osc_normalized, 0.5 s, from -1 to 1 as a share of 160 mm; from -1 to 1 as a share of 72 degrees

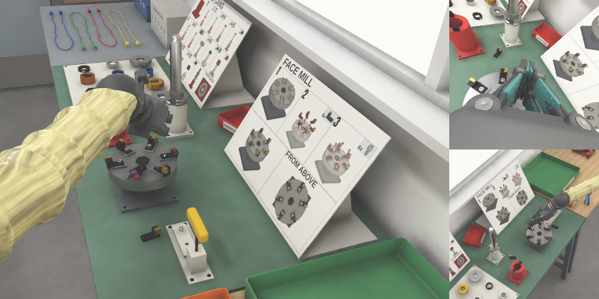R 831 -19 168, 52 58 -63, 75 -67 0, 0. Camera 571 -915 700, 35 77 -54, 92 -39 5

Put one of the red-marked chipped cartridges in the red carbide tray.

[-0.120, -0.073, 0.005, 0.001, 0.001, -0.095, 0.36]
